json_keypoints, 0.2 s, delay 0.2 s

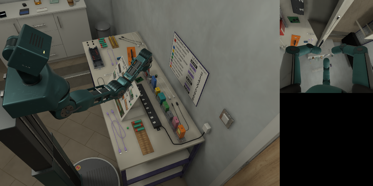R 523 377 330, -43 50 -75, -87 0 50, 32, tips 0 -24 136, 21 12 136, -21 12 136. Base. Camera 249 -601 1298, 20 61 -77, 95 -30 1
{"arm": {"points": [575.3, 316.2, 420.1, 545.9, 376.6, 317.3, 501.0, 376.8, 343.3], "thumb": [0.0, -24.2, 136.3], "index": [21.0, 12.1, 136.1], "middle": [-21.0, 12.1, 136.2]}, "base": [0.0, 0.0, 0.000]}

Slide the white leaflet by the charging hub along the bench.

{"arm": {"points": [574.4, 314.4, 420.7, 545.6, 374.9, 317.7, 500.0, 375.1, 344.1], "thumb": [0.0, -24.7, 136.3], "index": [21.2, 12.3, 135.8], "middle": [-21.3, 12.3, 135.7]}, "base": [7.3, 0.1, 0.028]}
